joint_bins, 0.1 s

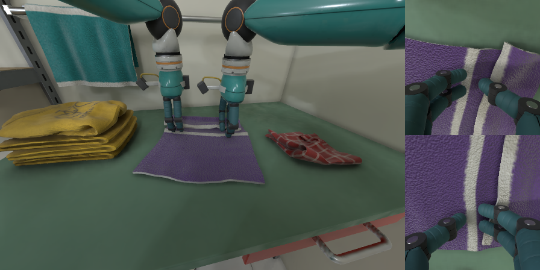R joints 78 31 -61 75 71 -90 53, 541 -71 883, 8 0 -100, 100 5 8, 15, tips 0 -16 145, 12 15 147, -12 15 146. L joints 96 34 -91 69 96 -71 -125, 562 72 889, 7 -1 -100, 100 2 7, 14, tips 0 16 145, 12 -15 147, -12 -15 147. Torso joints 482. Base. Head 0 30. Camera 199 0 1062, 87 0 -50, 0 -100 0

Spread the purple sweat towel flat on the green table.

128 128 128 128 128 128 128 31 128 128 128 128 128 128 128 128 128 128 128 129 128 127 128 128 30 128 128 128 128 128 128 128 128 128 128 128 128 128 128 128
